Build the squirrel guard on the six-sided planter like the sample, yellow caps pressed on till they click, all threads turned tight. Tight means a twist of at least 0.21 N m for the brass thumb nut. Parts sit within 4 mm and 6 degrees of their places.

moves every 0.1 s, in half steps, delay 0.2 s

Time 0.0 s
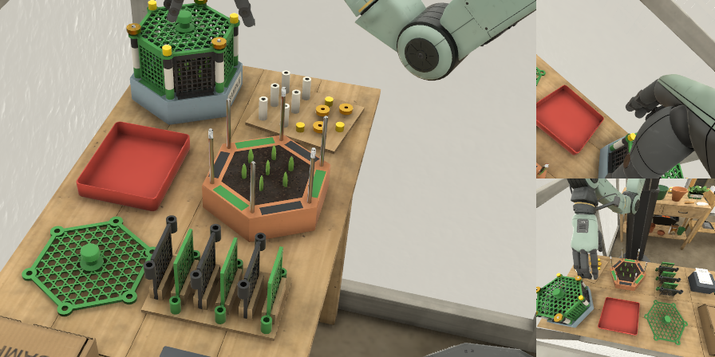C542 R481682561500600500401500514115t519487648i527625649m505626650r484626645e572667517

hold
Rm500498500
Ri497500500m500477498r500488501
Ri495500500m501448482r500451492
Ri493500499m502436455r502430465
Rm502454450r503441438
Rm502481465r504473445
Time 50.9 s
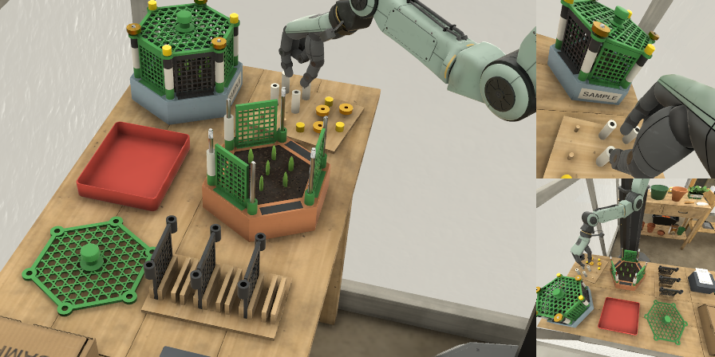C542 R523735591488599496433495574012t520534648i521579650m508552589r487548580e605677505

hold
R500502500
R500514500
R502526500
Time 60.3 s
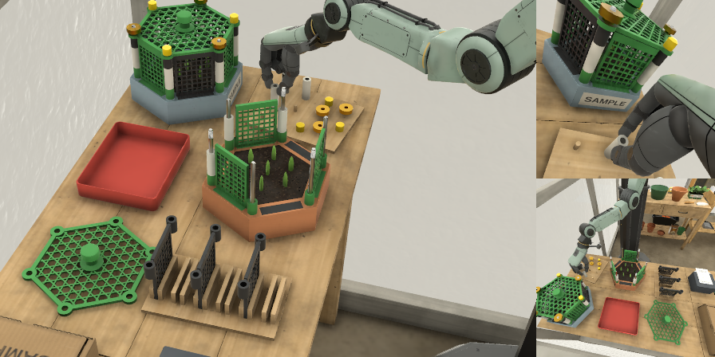C542 R512744596488599497431494573004t520539649i521572651m508552590r487549580e596671514

Rt501513496i502488495m500499496r500500496
hold
R500496498t501515496i502487496m500500496r500500497
R500470498500498500500t502514496m500500496r500500497
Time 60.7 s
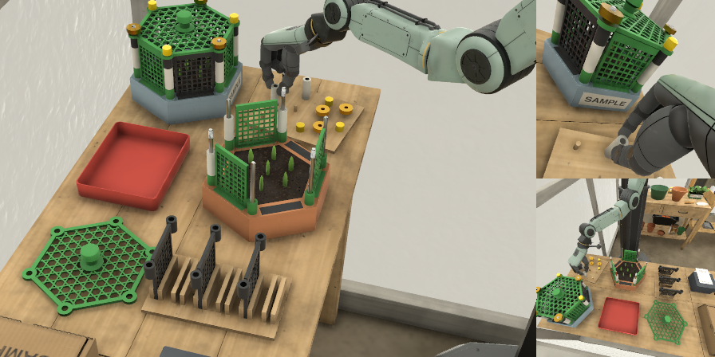C542 R512744596488599497431494573002t519539649i522570650m508552587r487549576e596671514

R500440498500492500500m500500496r500500497
R499410484500482500500m500500496r500501497
R496394464500472500500m500500496r500501497
R492396439500468498500
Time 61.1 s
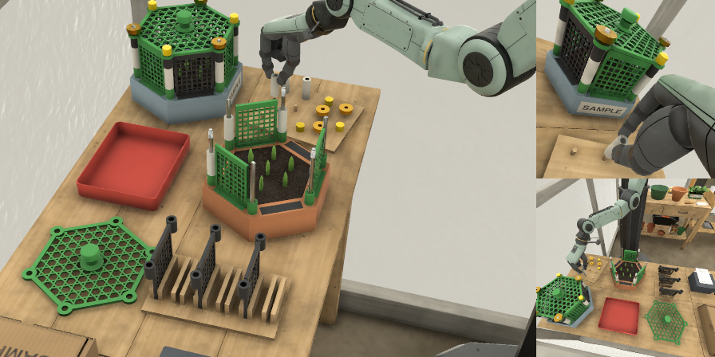C542 R512734596488599497428494569002t519540649i521570650m508552582r487549573e597671513

R488410417498468498500m500500497r500501497
R487428397498468498500
R485442387498466500500m500501498r500501498
R484454381498466500500
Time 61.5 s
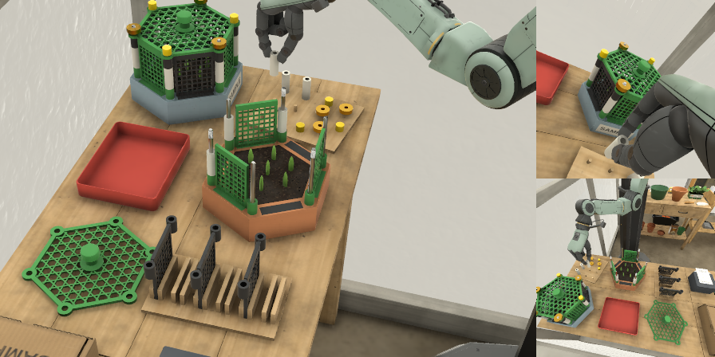C542 R510711577490599495413494549002t519540649i521570650m508552578r487550569e600675507

R484462379498466498500
R484464377496466499500t503513496m500501499r500501499
R484466377496468499500
R484466377498468498500
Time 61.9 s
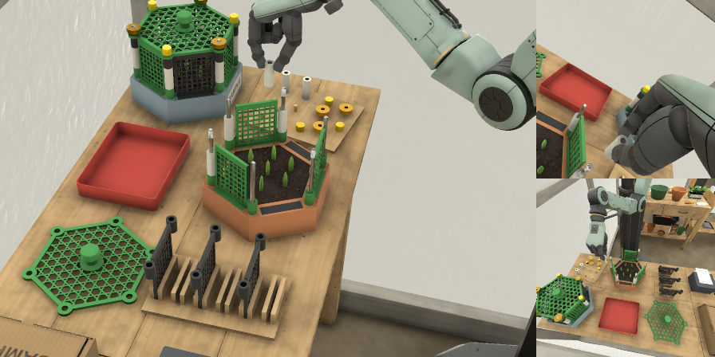C542 R508703554492599493404494528002t519540649i521570650m508553577r487551568e601678500

R484466377498466500500
R484464377498466500500
R484466377498466498500
R484482377498466498500
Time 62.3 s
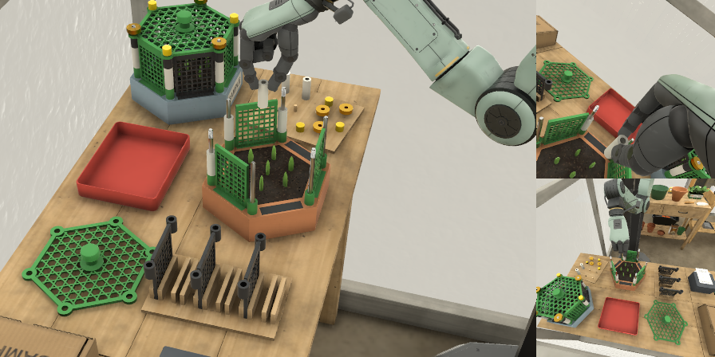C542 R504695527494599491400494504003t520540649i521570650m508554576r487552567e601679493

R485504385496468499500
R489532421496476501500
R496550462498482500500
R498536486
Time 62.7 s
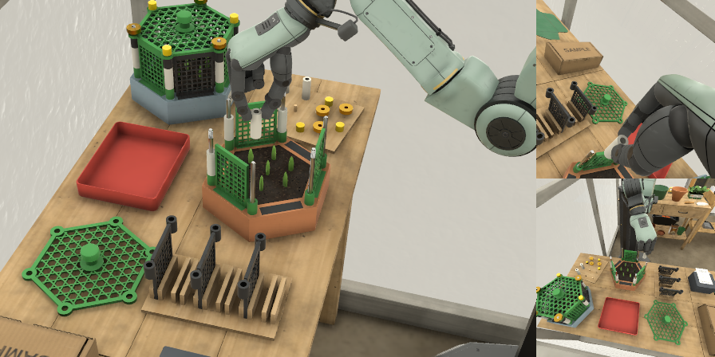C542 R501693502497599490402495480003t520540649i521570650m508554576r487552567e599680487

hold
hold
hold
hold
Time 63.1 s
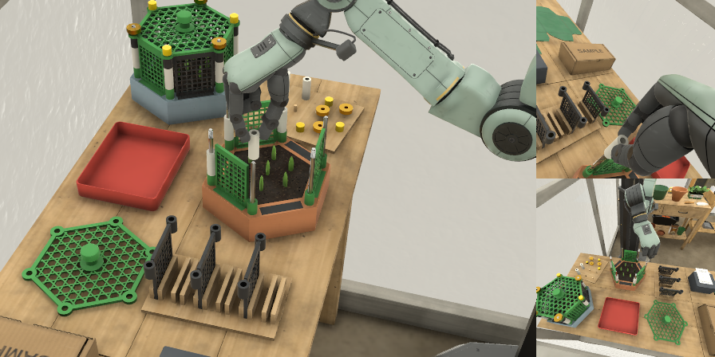C542 R501699500498599489403495475003t520540649i521570650m508554576r487552567e601681485

hold
R502508500
R502516500
R500522500
